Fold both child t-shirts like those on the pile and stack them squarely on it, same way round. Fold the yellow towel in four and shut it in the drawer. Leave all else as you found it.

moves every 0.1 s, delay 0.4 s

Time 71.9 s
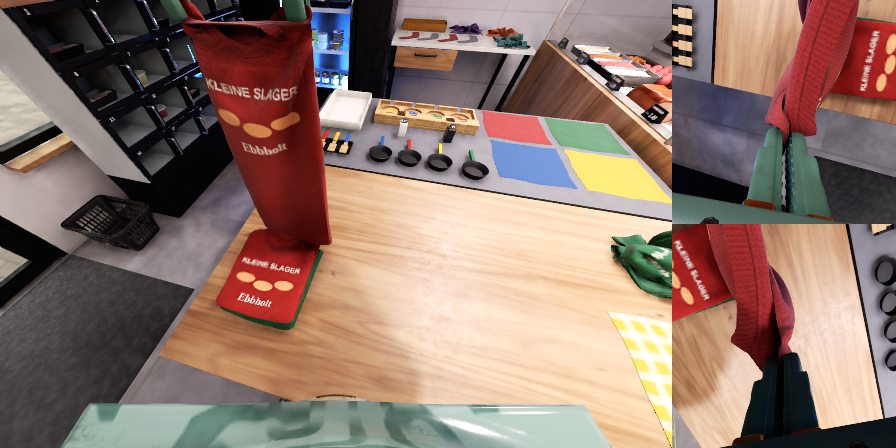C552 R491513333511596527535471589003e546482284 L452513347510596527466529411005e403495286 E500552

R524498486504513497500 L534499501505513497500
R523499486503513497500 L534499500504513497500
R522499486503513497500 L533499499504512497500
R521500485502513497500 L534500499503513497500
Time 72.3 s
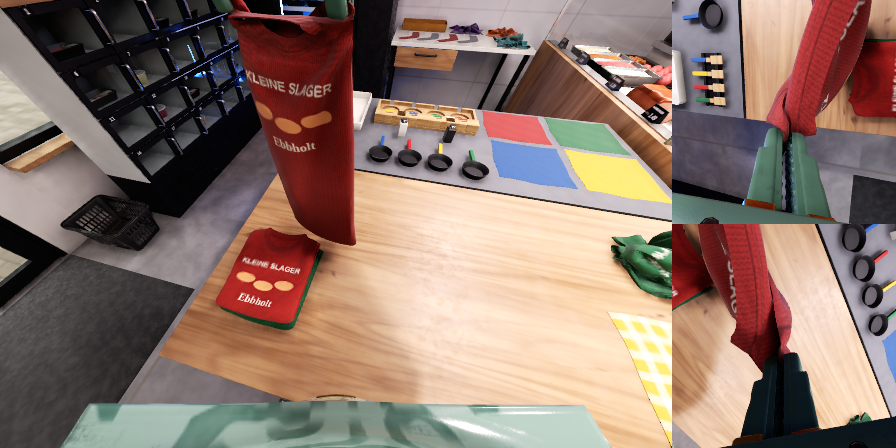C552 R502512328521591534548460578003e556479282 L467512350520592534453539421005e408498290 E500552

R520500484502513497500 L534500498503513497500
R519500484502513497500 L534501497502513497500
R518501484501513498500 L533501497502513497500
R518501484501514498500 L533501496502513497500
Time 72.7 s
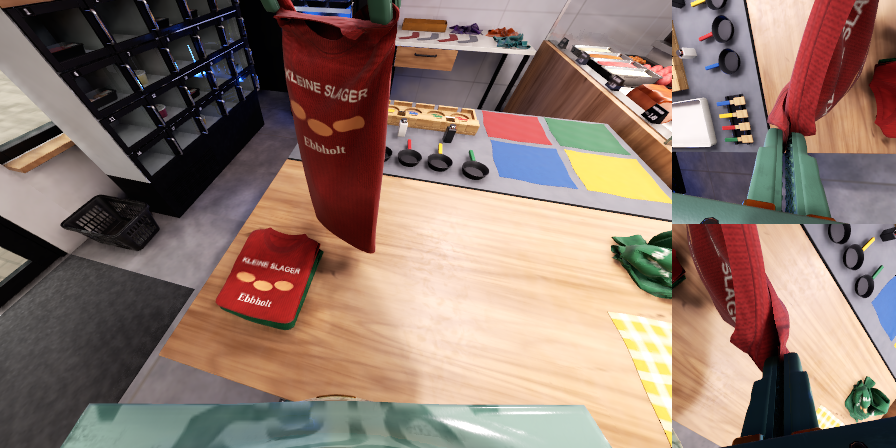C552 R513512322532588535560453565003e562475278 L482512351531589535440546435005e414500295 E500552

R518501485501514497500 L533501495502513497500
R517501485501513498500 L533501495502513498495
R516502485500513498500 L533501494501513498500
R515502486500513498500 L533501493501513498500
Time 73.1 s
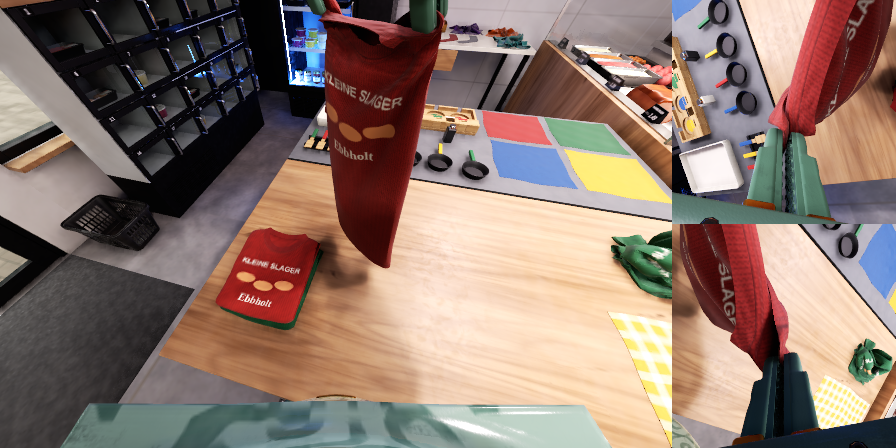C552 R521512316541586530570449550003e566473274 L497512350541586530430551450005e423503299 E500552

R515501486500513498500 L533502493501513498500
R514501486500514498500 L533502493501513498500e527501500
R514502486501513499500 L532501492501513498500
R514503487500513499500 L532501491501512498500
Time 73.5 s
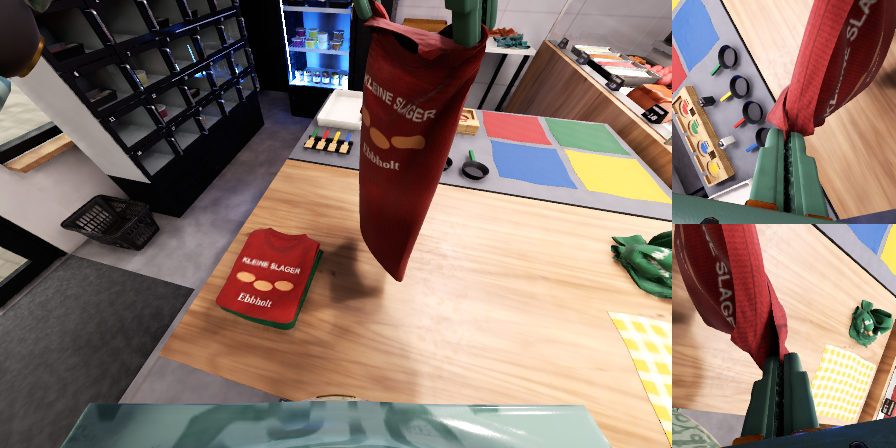C552 R529513309549584522577446534003e569471270 L512513348549584522423554466003e434506302 E500552

R514502488500513499500 L532502490501512499500
R513502488500512499500 L530502490501512499500
R510502490500510499500 L524501492500510499500
R507501493500507499500 L517501494500507499500
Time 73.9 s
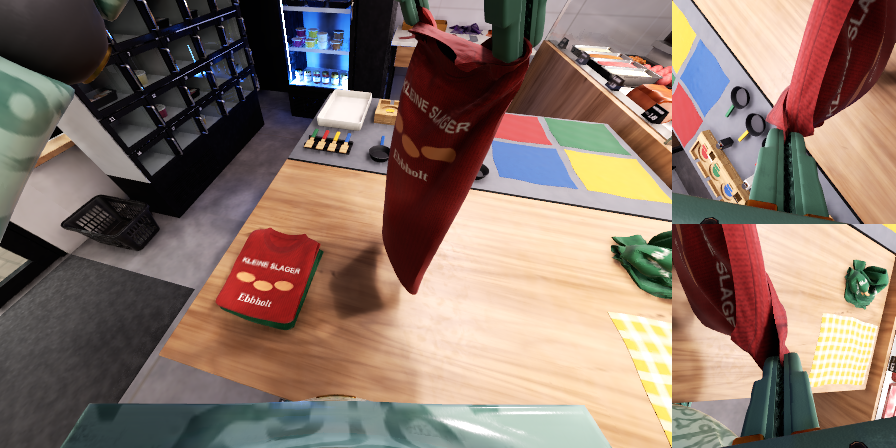C552 R535514303555583512581444518003e572470268 L527514344554583512419556482003e446507302 E500552

R503500496500504499500 L509500497
L502499499
R499499499
hold
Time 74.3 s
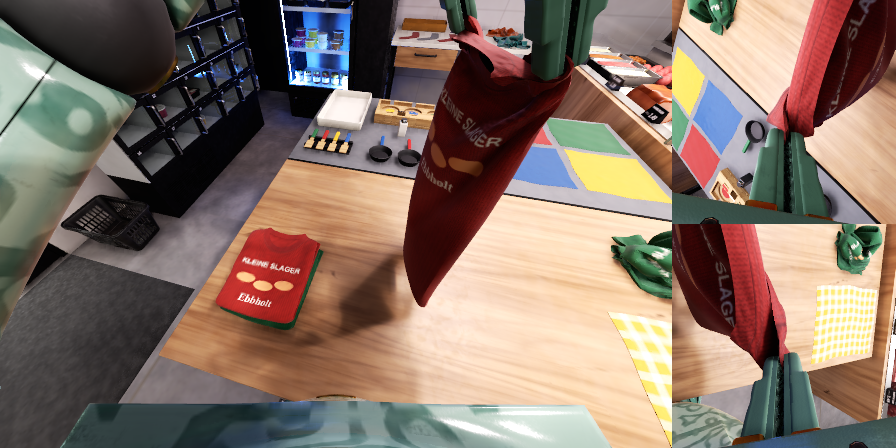C552 R541515299557582502582443503003e575469266 L539516341557582502418557497003e460507300 E500552

hold
hold
hold
B499497499
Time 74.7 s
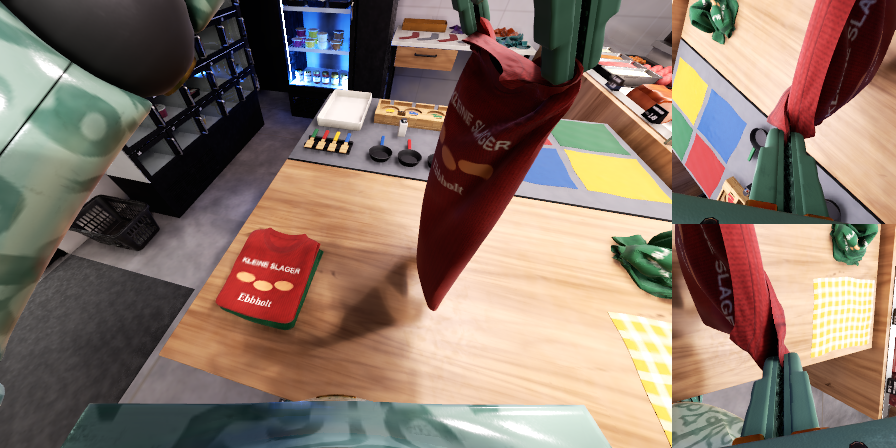C552 R542515298558582500582442500003e575469265 L542516340557582500418557499003e463507299 E500552

B498492496
B496485492
B493478488
B491472485
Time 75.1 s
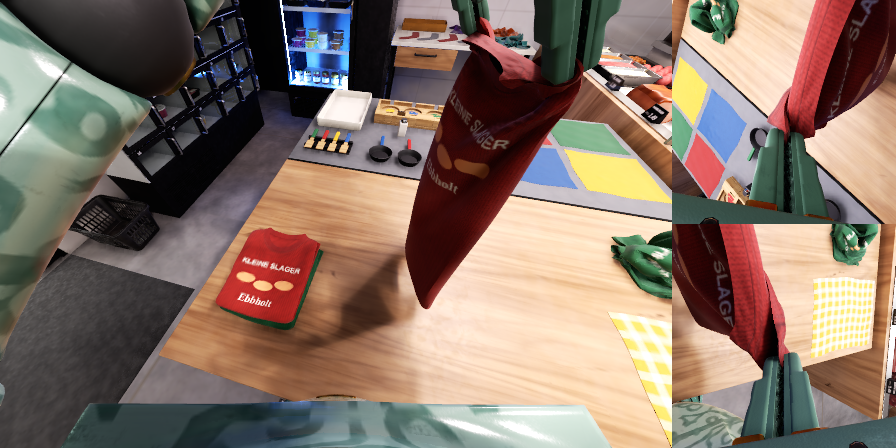C552 R542515298558582500582442500003e575469265 L542516340557582500418557499003e463507299 E500552

B490467482
B489463480
B488459479
B487456477
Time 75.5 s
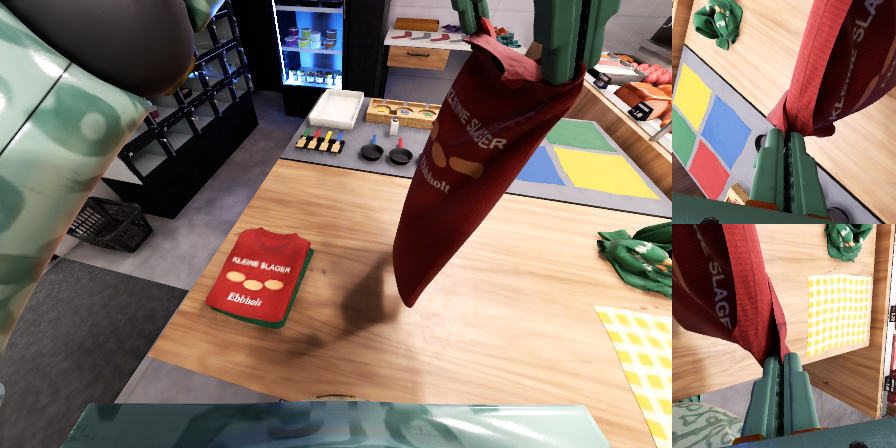C552 R542515298558581500581442500003e575469265 L542516340557582500418557499003e463507298 E500552

B486456476
B486455475
L499499499 B486455476
B486457477
